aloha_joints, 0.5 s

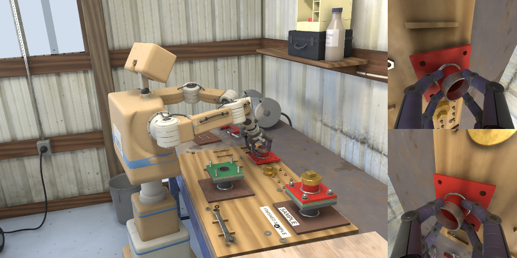R joints 95 -5 -103 52 -61 -10 -26, 585 -38 71, 48 11 -87, -88 14 -46, 32, tips 0 -24 147, 0 24 146. L joints 95 -4 -106 49 -54 0 -43, 593 20 72, 43 -24 -87, 88 -12 46, 33, tips 0 25 147, 0 -24 147. Torso joints 498. Base. Camera -286 -1391 740, 33 89 -32, 93 -37 -7
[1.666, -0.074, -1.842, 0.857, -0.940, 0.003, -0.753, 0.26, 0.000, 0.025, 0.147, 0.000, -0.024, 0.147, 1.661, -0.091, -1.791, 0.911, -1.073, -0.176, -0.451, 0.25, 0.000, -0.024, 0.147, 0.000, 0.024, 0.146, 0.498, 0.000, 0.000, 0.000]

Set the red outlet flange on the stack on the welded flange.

[1.673, -0.094, -1.826, 0.864, -0.932, 0.008, -0.742, 0.13, 0.000, 0.009, 0.142, 0.000, -0.005, 0.140, 1.668, -0.115, -1.779, 0.904, -1.058, -0.171, -0.446, 0.13, 0.000, -0.008, 0.142, 0.000, 0.003, 0.139, 0.498, 0.000, 0.000, 0.001]
